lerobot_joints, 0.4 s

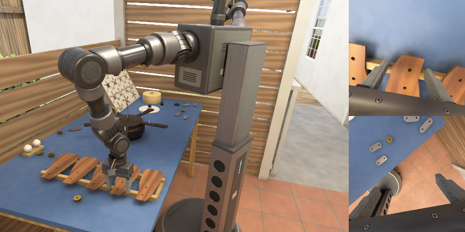R joints -33 134 4 127 -40 9 146, 383 -449 1075, 0 0 -100, 0 -100 0, 110. L joints 48 89 -133 117 -6 -27 -150, 96 523 794, 0 0 -100, 89 45 0, 72. Torso joints 840. Base. Camera -540 973 1436, 59 -71 -39, -75 -65 6
{"right_j1.pos": -33.1, "right_j2.pos": 133.6, "right_j3.pos": 3.5, "right_j4.pos": 126.7, "right_j5.pos": -40.3, "right_j6.pos": 9.2, "right_j7.pos": 145.7, "right_grip.pos": 100, "left_j1.pos": 47.9, "left_j2.pos": 88.7, "left_j3.pos": -132.7, "left_j4.pos": 116.6, "left_j5.pos": -6.0, "left_j6.pos": -27.3, "left_j7.pos": -149.6, "left_grip.pos": 65, "t1.pos": 839.6, "forward.pos": 0.0, "left.pos": 0.0, "turn_left.pos": 0.0}

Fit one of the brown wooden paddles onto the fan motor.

{"right_j1.pos": -33.1, "right_j2.pos": 133.6, "right_j3.pos": 3.5, "right_j4.pos": 126.7, "right_j5.pos": -40.3, "right_j6.pos": 9.2, "right_j7.pos": 145.7, "right_grip.pos": 100, "left_j1.pos": 47.9, "left_j2.pos": 88.7, "left_j3.pos": -132.7, "left_j4.pos": 116.5, "left_j5.pos": -6.0, "left_j6.pos": -27.3, "left_j7.pos": -149.7, "left_grip.pos": 38, "t1.pos": 839.6, "forward.pos": 0.0, "left.pos": 0.0, "turn_left.pos": 0.0}
